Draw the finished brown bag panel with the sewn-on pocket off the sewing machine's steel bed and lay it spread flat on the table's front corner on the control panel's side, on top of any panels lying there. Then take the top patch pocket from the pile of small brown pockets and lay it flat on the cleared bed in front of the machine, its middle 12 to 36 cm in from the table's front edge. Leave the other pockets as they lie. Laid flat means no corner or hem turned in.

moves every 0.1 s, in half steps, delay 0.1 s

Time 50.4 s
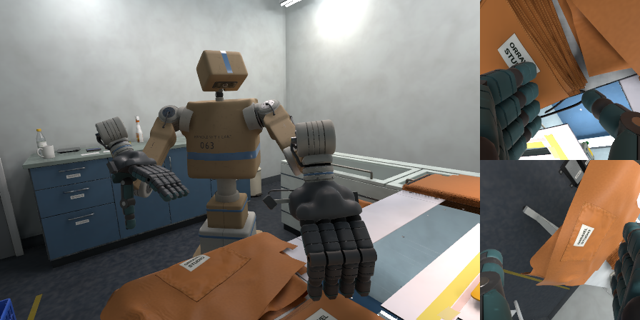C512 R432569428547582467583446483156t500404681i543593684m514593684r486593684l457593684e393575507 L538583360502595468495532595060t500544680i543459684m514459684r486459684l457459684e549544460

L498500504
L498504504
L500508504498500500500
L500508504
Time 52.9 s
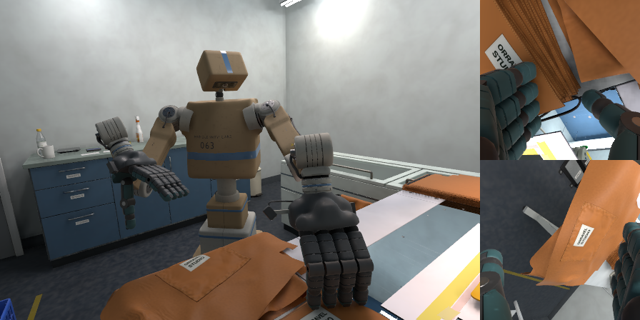C512 R432569428547582467583446483156t500404681i543593684m514593684r486593684l457593684e393575507 L538590363502594467495533594060t500544680i543459684m514459684r486459684l457459684e552552464

L502500526
L502500526i500500499m500500499r500500499
L501500520
L501498514500502500500t500497500i500503500m500503500r500503500l500504500
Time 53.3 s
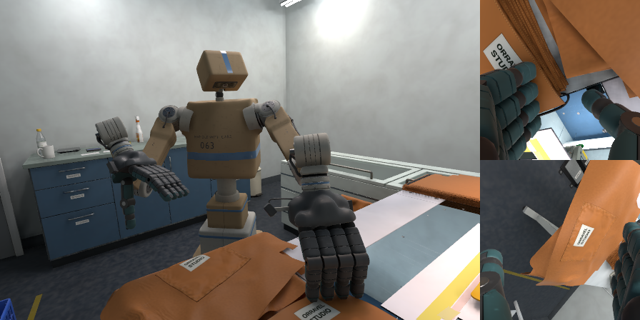C512 R432569428547582467583446483156t500404681i543593684m514593684r486593684l457593684e393575507 L539590368502594467495534594060t500544680i543459684m514459684r486459684l457459684e555556467

L499488510496502500500t500491500i500509500m500509500r500509500l500509500
L499478508492500499500t500488500i500512500m500512500r500512500l500512500
L502478506482502499500t500497500i500501500m500501500r500501500l500501500
L506482506474508498500t500489497i500503499m500503499r500503499l500503499
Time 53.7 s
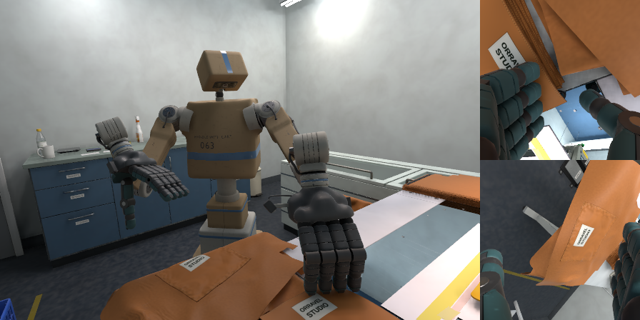C512 R432569428547582467583446483156t500404681i543593684m514593684r486593684l457593684e393575507 L539588370502593462495538592045t500538681i543467683m514467683r486467683l457467683e558559470

L508490507468510498500t500496500i500504500m500504500r500504500l500504500
L506492504466510500500t500494499i500503500m500503500r500503500l500503500
L504500504468510502500t500488497i500506499m500506499r500506499l500506499
L504502504470510502500t500501500i500499500m500499500r500499500l500499500
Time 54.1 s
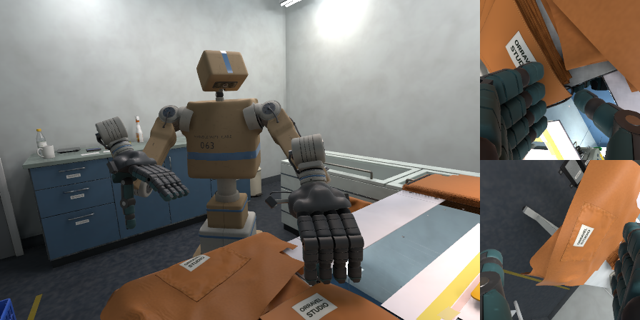C512 R432569428547582467583446483156t500404681i543593684m514593684r486593684l457593684e393575507 L540587370499581442502558581037t500532680i543469683m514469683r486469683l457469683e566569481

L504500504480506501500t500494499i500503500m500503500r500503500l500503500
Lt500504502i500500501m500500501r500500501l500500501
L498496502t500498500i500501500m500501500r500501500l500501500
Lt500503501
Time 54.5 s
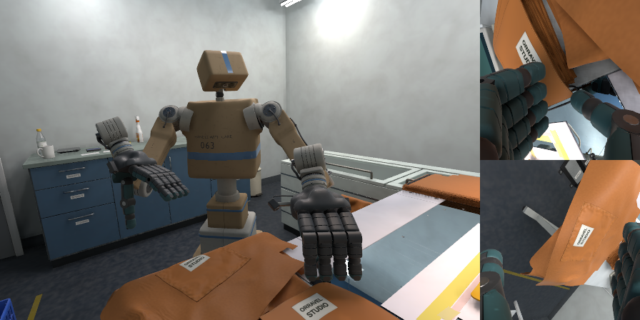C512 R432569428547582467583446483156t500404681i543593684m514593684r486593684l457593684e393575507 L541587370496574433504567574032t500529679i543471683m514471683r486471683l457471683e569573485

hold
Lt500503501
L500496504
L504498506
L507500509500502500500
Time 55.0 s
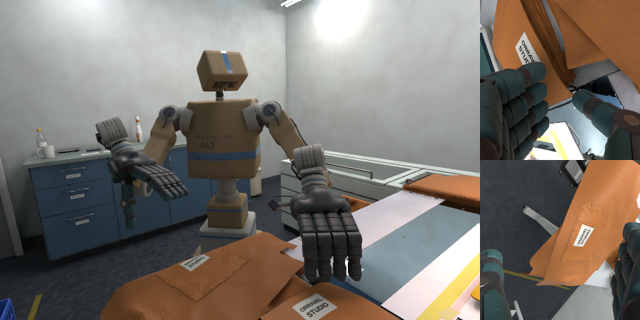C512 R432569428547582467583446483156t500404681i543593684m514593684r486593684l457593684e393575507 L541588370496574433504567574034t500531680i543472683m514472683r486472683l457472683e569573486

L507502509
L505502508502502500500
L504504506
L502506504
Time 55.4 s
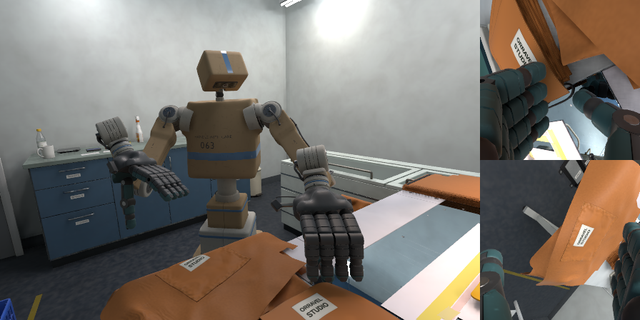C512 R432569428547582467583446483156t500404681i543593684m514593684r486593684l457593684e393575507 L543589371495575434505567574034t500532680i543472683m514472683r486472683l457472683e571573487

L500506502
L498506502
L498504502
L500506504
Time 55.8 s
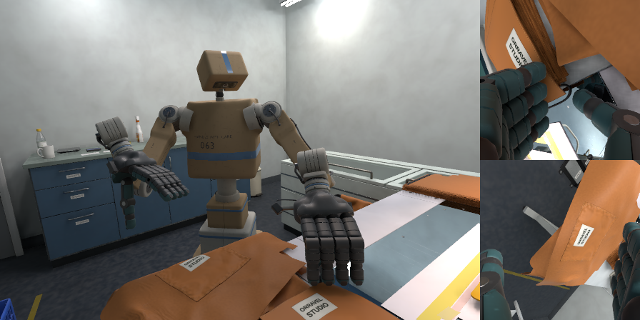C512 R432569428547582467583446483156t500404681i543593684m514593684r486593684l457593684e393575507 L543591371495575434505567575034t500531680i543472683m514472683r486472683l457472683e571573487

L500496504
hold
hold
hold
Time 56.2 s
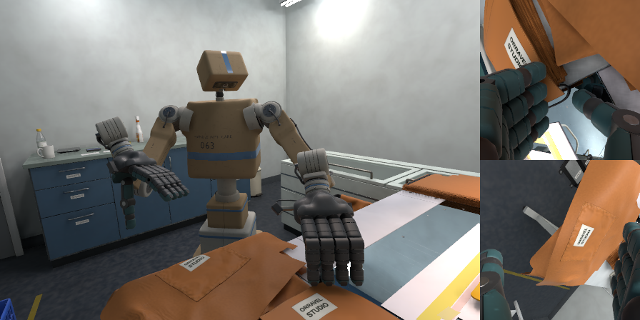C512 R432569428547582467583446483156t500404681i543593684m514593684r486593684l457593684e393575507 L543591371495575434505566575034t500531680i543472683m514472683r486472683l457472683e571573487

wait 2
L497494488t500502500
L494492471
L493492463
L492494467t500498500i500502500m500502500r500502500l500502500
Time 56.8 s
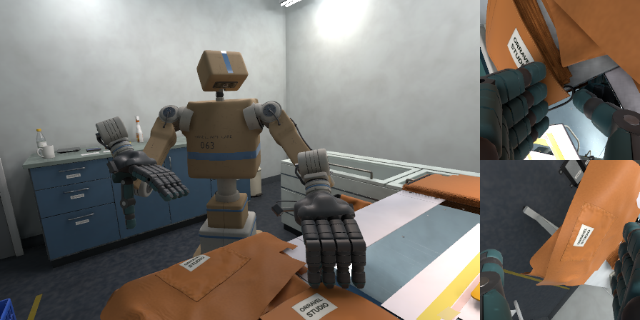C512 R432569428547582467583446483156t500404681i543593684m514593684r486593684l457593684e393575507 L542591367495575434505566575035t500532680i543472683m514472683r486472683l457472683e568571483

L497494486t500495500i500504500m500504500r500504500l500504500
L500490502
L501488508t500495500i500504500m500504500r500504500l500504500
L499490508t500495500i500504500m500504500r500504500l500504500
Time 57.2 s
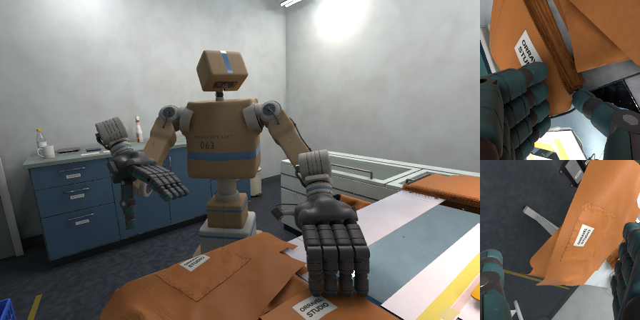C512 R432569428547582467583446483156t500404681i543593684m514593684r486593684l457593684e393575507 L542590364495575434505566575028t500529680i543475683m514475683r486475683l457475683e567570482

L499492508t500495500
L499492508t500495500i500504500m500504500r500504500l500504500
L501490508t500495500i500504500m500504500r500504500l500504500
L501490508t500495500
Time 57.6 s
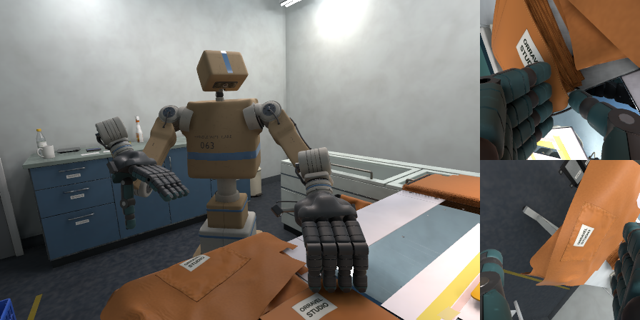C512 R432569428547582467583446483156t500404681i543593684m514593684r486593684l457593684e393575507 L542589365495575434505566575018t500524680i543480683m514480683r486480683l457480683e568570482

L499490508t500496500i500504500m500504500r500504500l500504500
L497492508t500495500i500504500m500504500r500504500l500504500
L500492506
L500492506t500495500i500504500m500504500r500504500l500504500
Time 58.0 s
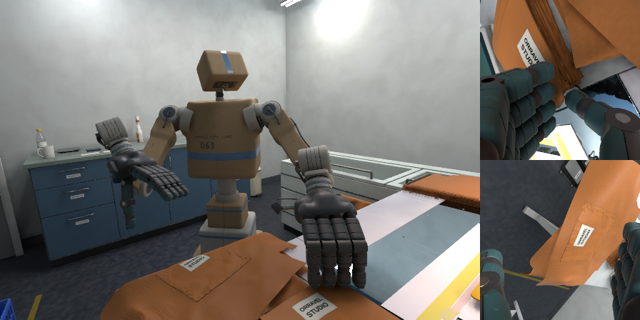C512 R432569428547582467583446483156t500404681i543593684m514593684r486593684l457593684e393575507 L542588366495575434505566575011t500520680i543484683m514484683r486484683l457484683e569570483

L500492506t500495500i500504500m500504500r500504500l500504500
hold
Lt500495500i500504500m500504500r500504500l500504500
Lt500495500i500504500m500504500r500504500l500504500
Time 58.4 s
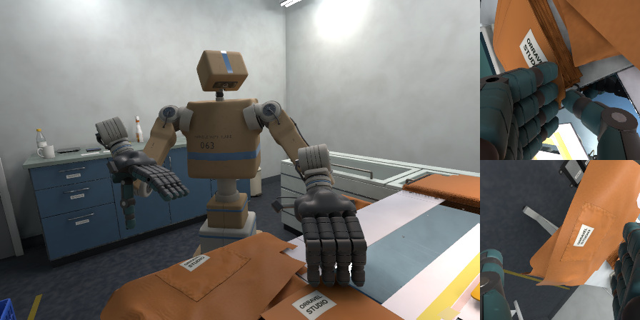C512 R432569428547582467583446483156t500404681i543593684m514593684r486593684l457593684e393575507 L542588367495575434505566575001t500515680i543488683m514488683r486488683l457488683e569570483

Lt500495500i500504500m500504500r500504500l500504500
Lt500495500i500504500m500504500r500504500l500504500
L498494502t500495500i500504500m500504500r500504500l500504500
Lt500499500i500505500m500501500r500505500l500505500
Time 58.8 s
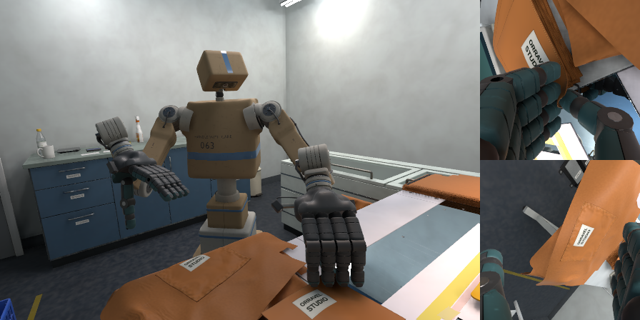C512 R432569428547582467583446483156t500404681i543593684m514593684r486593684l457593684e393575507 L542587367495575434505566575000t500513681i543491684m514491684r486491684l457491684e569570483

Lt500499499i500506500m500500499r500506500l500506500
Lt500492497i500503499m500503499r500503499l500503499
L500496502t500483493i500506497m500506497r500506497l500506497
Lt500475488i500509495m500509495r500509495l500509495
L500490504498500500500t500474487i500510495m500510495r500510495l500510495
L500478506496500500500
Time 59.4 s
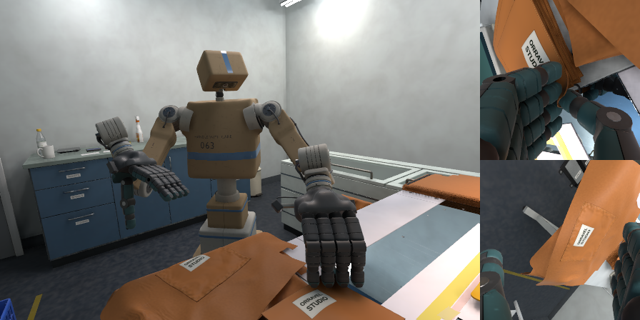C512 R432569428547582467583446483156t500404681i543593684m514593684r486593684l457593684e393575507 L542587367495574433505567574000t500512681i543492684m514492684r486492684l457492684e569570483

L499462508494500500500
L499444510494502500500
L499434510492502499500
L499430510492502501500
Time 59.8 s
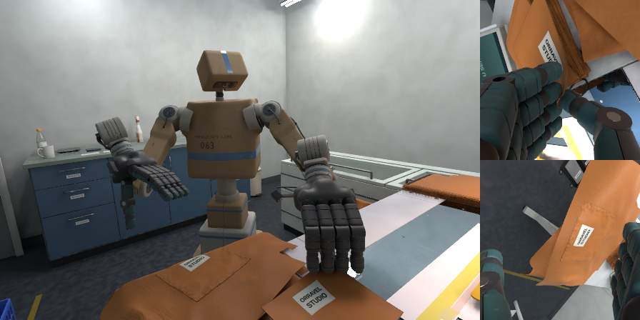C512 R432569428547582467583446483156t500404681i543593684m514593684r486593684l457593684e393575507 L542577368495571430506570571000t500511681i543492684m514492684r486492684l457492684e572568483

L501440510492502501500
L499454508
L500474506498500500500
L498486504498500500500
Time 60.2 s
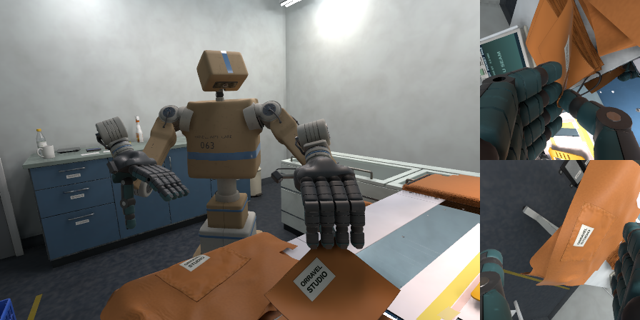C512 R432569428547582467583446483156t500404681i543593684m514593684r486593684l457593684e393575507 L542568369494568427506573568000t500511681i543492684m514492684r486492684l457492684e575565482

hold
hold
L508480505500496500500
L518460507498494500500
